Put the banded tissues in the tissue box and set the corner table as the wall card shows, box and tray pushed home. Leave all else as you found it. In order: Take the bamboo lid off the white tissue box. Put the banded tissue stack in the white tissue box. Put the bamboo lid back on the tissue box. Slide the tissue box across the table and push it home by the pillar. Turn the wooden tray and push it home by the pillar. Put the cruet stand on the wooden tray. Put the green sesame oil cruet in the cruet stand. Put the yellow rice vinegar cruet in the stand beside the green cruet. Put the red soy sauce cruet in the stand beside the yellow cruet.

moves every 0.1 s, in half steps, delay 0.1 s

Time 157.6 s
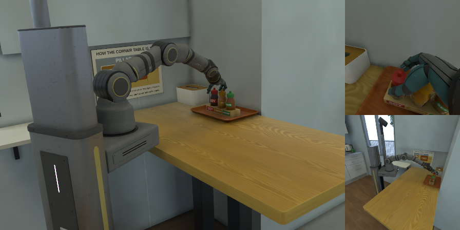C515 R552589681472577557590500543060t513503605i518575606m503576606e494530584

hold
R501498499
R503492494
R506480486
R509464475
R514450462
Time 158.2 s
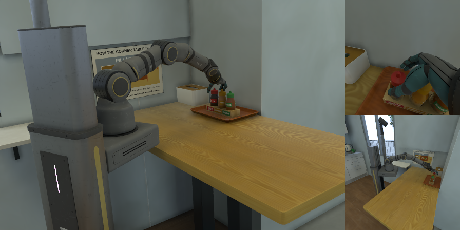C515 R552588680472577557590500543061t513503605i518575606m503576606e494529584

R511442442
R503446419
R494454398
R487458385500500500500
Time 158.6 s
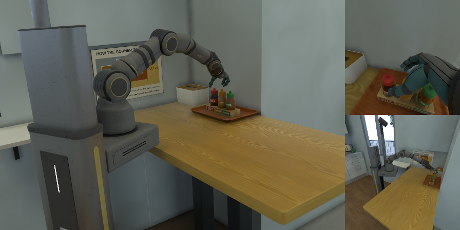C515 R554579670473577557590500543061t513503605i518575606m503576606e495519577

R483460378e497426387
R483460375e489434387
R483462378
R484464388
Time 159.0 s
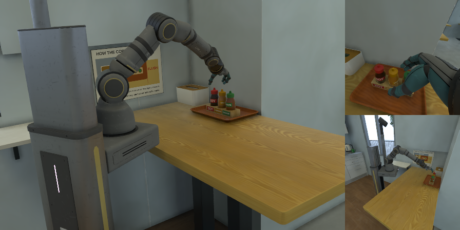C515 R552572649473577558591500542061t513503605i518575606m503576606e495506559

R487470405
R490478429
R494486453
hold
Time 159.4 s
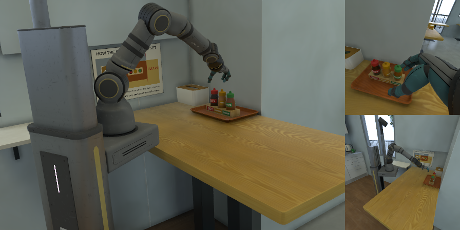C515 R549567634473577557590500543061t513503605i518575606m503576606e490498545

hold
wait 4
R503500500
hold
hold
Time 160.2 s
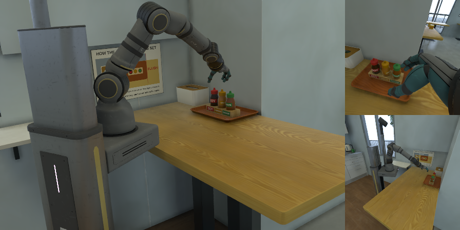C515 R549567632473577557590500543061t513503605i518575606m503576606e489498543

hold
hold
hold
hold
